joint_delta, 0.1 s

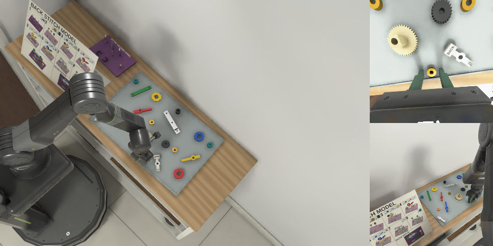R joints 33 51 98 0 31 -32, 399 -302 870, 0 0 -100, -3 -100 0, 38. Torso joints 539. Base. Camera 96 -619 2376, 35 18 -92, 67 -73 11

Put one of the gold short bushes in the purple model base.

R501500500502499497462 B500500500
